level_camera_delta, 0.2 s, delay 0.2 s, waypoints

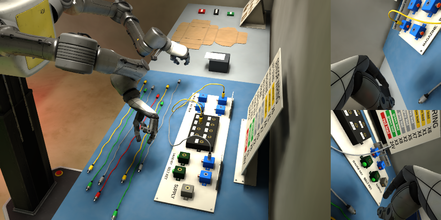R -72 800 967, -14 82 -56, 96 -3 -27, 11, tips 15 31 134, 16 70 136, 7 47 80, -11 43 71. L 87 799 1571, 15 81 57, -98 4 21, 11, tips 15 -31 135, 16 -70 135, 7 -47 80, -11 -44 71. Base. Camera 926, 0 57 82, 100 -1 0

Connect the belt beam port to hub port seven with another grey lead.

R487556487488497506500t500500500i500500499m500500500r500500500 L490555509512504501499t500500499i500500500m500500500r500500500 B500500500
